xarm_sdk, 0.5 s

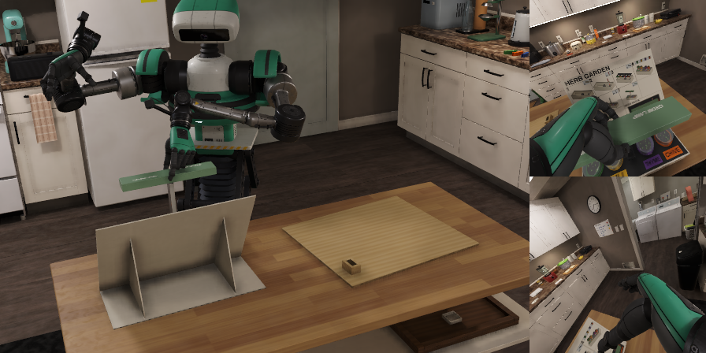R 558 -233 541, 68 51 -53, 59 -80 -2, 96, tips 15 -12 123, 21 106 124, 4 106 125, -13 107 122, -28 104 102. L 477 -14 258, 20 -33 -92, -87 -49 -1, 29, tips 14 -18 124, 15 -78 125, 6 -45 63, -10 -42 56, -22 -41 51. Base. Camera 2175 525 983, -91 -14 -39, -13 99 -4
right.set_servo_cartesian([557.8, -233.2, 540.6, -177.7, -58.0, 34.5])
right.set_gripper_position(850)
right.move_thumb(14.9, -12.1, 123.1)
right.move_index(21.1, 105.7, 124.2)
right.move_middle(4.0, 106.3, 125.3)
right.move_ring(-12.5, 106.7, 121.6)
right.move_little(-28.1, 104.4, 102.2)
left.set_servo_cartesian([476.9, -14.5, 258.4, -179.3, -22.4, -60.8])
left.set_gripper_position(255)
left.move_thumb(13.9, -17.6, 124.1)
left.move_index(14.6, -78.0, 125.3)
left.move_middle(6.1, -44.8, 62.8)
left.move_ring(-10.0, -42.5, 56.2)
left.move_little(-21.8, -41.4, 51.3)
base.move(0.0, 0.0, 0.0)

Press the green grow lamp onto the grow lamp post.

right.set_servo_cartesian([557.6, -232.8, 540.7, -177.7, -58.0, 34.4])
right.move_index(21.1, 105.6, 124.3)
right.move_ring(-12.6, 106.7, 121.6)
left.set_servo_cartesian([477.1, -14.0, 246.1, -179.3, -22.4, -60.8])
left.set_gripper_position(119)
left.move_thumb(17.2, -49.1, 115.2)
left.move_index(18.6, -46.9, 116.4)
left.move_middle(6.1, -44.8, 62.7)
left.move_ring(-10.5, -42.0, 56.7)
left.move_little(-21.2, -40.7, 51.5)
base.move(0.0, 0.1, 0.0)
